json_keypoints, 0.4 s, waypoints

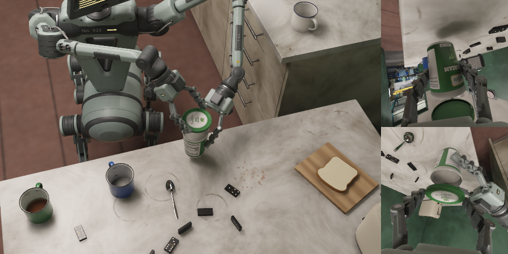R 599 326 947, 34 57 -75, -87 50 -1, 95. L 597 332 847, 69 -58 -42, 64 77 -1, 75. Camera 1547 232 2140, -61 5 -79, 6 100 2
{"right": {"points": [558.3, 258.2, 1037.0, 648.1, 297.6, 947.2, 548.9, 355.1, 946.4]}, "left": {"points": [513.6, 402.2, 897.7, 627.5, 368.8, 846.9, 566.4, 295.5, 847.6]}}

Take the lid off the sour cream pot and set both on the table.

{"right": {"points": [573.3, 225.4, 1004.0, 659.8, 266.5, 913.5, 565.2, 320.5, 913.2]}, "left": {"points": [526.4, 446.3, 898.4, 644.0, 435.6, 848.1, 602.1, 355.1, 849.1]}}
